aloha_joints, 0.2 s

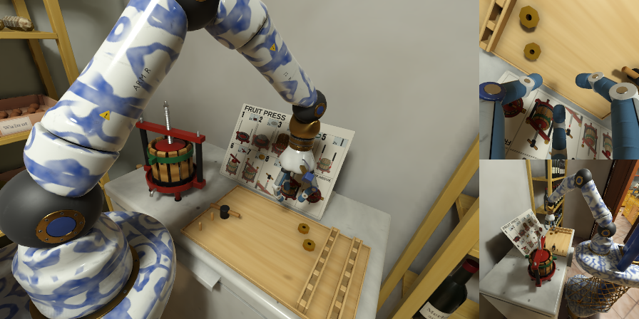R joints 13 33 -12 98 9 50 -125, 507 -177 126, 0 0 -100, -13 99 0, 49, tips 0 -32 146, 28 16 147, -28 16 147. Torso joints 586. Base. Camera 9 -330 514, 72 48 -50, 58 -81 5
[0.222, 0.580, -0.207, 1.707, 0.150, 0.876, -2.190, 0.34, 0.000, -0.032, 0.146, 0.028, 0.016, 0.147, -0.028, 0.016, 0.147, 0.586, 0.000, 0.000, 0.000]

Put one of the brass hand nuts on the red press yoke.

[0.325, 0.697, -0.182, 1.614, 0.165, 0.846, -2.293, 0.34, 0.000, -0.033, 0.146, 0.028, 0.016, 0.147, -0.028, 0.016, 0.147, 0.586, 0.000, 0.000, 0.000]
